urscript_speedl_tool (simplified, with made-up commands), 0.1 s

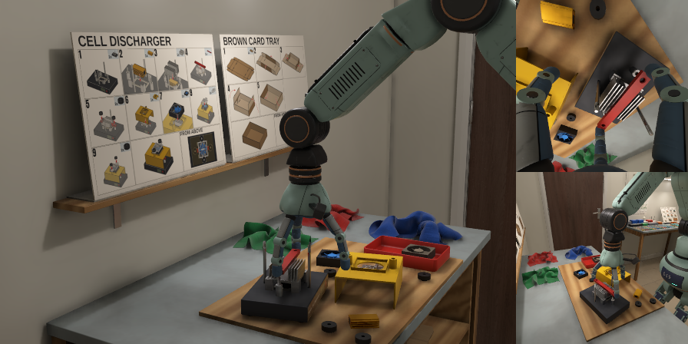R 85 395 1135, 0 100 -1, -95 1 31, 137, tips 0 -75 148, 69 35 147, -68 35 147. Base. Camera 495, 0 20 98, 100 1 0

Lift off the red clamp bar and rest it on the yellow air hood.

speedl(in_tool([-0.062, -0.097, -0.152, 0.00, 0.00, 0.00]), a=5)
rq_move(37)
set_thumb([0.000, 0.000, 0.000])
set_index([0.000, 0.000, 0.000])
set_middle([0.000, 0.000, 0.000])
set_base([0.000, 0.000, 0.00])
